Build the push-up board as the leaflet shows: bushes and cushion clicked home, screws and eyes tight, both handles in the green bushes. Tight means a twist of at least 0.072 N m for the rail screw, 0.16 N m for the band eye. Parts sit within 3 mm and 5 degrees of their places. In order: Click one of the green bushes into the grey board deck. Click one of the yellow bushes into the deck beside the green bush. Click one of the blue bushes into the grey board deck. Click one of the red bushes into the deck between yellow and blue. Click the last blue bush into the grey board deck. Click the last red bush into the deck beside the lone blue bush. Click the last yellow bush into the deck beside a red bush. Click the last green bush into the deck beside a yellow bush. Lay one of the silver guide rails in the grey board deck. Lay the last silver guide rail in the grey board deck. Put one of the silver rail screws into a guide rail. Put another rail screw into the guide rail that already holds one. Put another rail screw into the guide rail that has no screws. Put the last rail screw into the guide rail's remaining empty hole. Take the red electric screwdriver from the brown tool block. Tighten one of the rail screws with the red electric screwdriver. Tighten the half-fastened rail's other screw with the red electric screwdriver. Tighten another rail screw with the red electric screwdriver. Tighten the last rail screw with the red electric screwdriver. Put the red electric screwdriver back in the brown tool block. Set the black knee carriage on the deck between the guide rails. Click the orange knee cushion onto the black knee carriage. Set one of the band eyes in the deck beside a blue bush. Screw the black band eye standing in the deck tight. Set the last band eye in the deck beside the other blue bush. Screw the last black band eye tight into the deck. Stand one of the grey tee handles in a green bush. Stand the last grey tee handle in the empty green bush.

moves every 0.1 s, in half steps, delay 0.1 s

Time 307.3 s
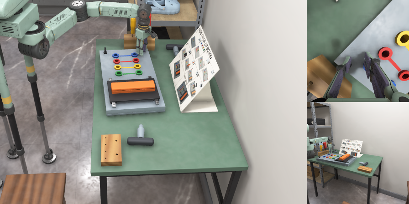C540 R502784700500600501444501417037e414731707

R468500530498472501500
R488500542498470501500
R514500541500470500500
R537502529500470500500
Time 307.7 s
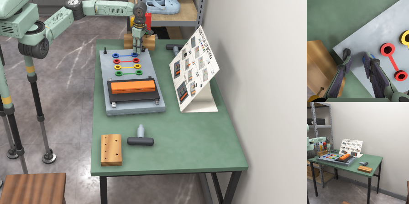C540 R498784705499600500461500408035e408730710

R552502509502472499500
R544504499502470499500
R516504507502466499500
R496506517502470499500
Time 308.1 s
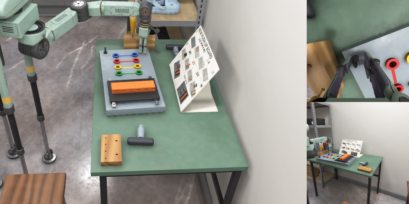C540 R506785708499600501482500402036e415730706

R490502513
hold
R500500500500500500500
R500500500
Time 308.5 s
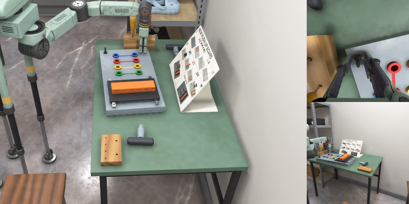C540 R504785710500600501492501400036e414731707

R500500500500500500464
hold
hold
hold
hold
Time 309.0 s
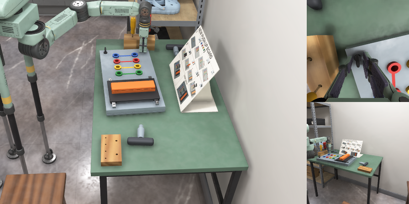C540 R504785710499600501492501400025e414731707

hold
hold
hold
hold
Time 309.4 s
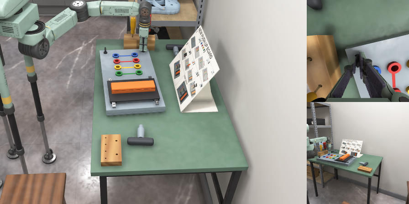C540 R504785710499600501492501400008e414731707

hold
R500500500500518500500
R500500500500554500500
R500500500498580501500
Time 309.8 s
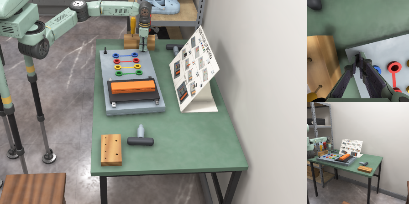C540 R504785710499600501488501401007e414731707

R500500500498592501500
R500500500500592500500
R500500500500592500500
R500500500500588503500
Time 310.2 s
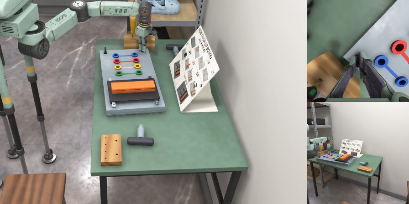C540 R504785710500600501434500425007e414731707

R500500497501580502500
R499500498500570500500
R499500498500556500500
R499500498500538503500
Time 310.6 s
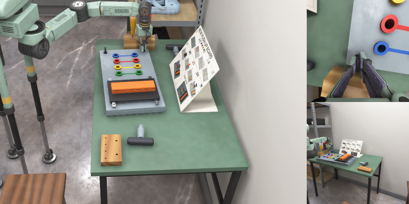C540 R504785710500600501404500472007e414732707

hold
R499500498500506500500
R499500498500504500500
hold
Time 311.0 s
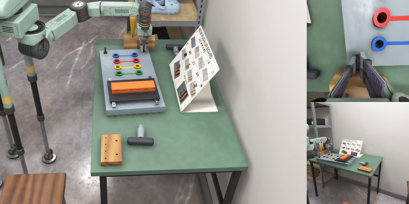C540 R504785710500600501401500487007e414732707

R499500498500504500540
R499498498500504500540
R500498500498502501540
R500498500498500501538
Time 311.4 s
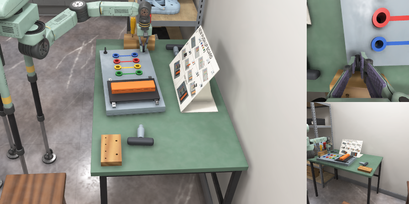C540 R504785709500600501401500488014e414732707

R500482500
R500452500
R500436482503502500500e505474493
R500444450
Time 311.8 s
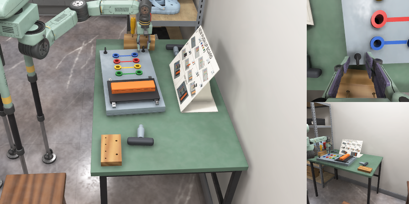C540 R504781710500600500401500488048e415729707

R501464421506502500500
R503482401506502500500
R501492389507502502500
R499496388507502502500
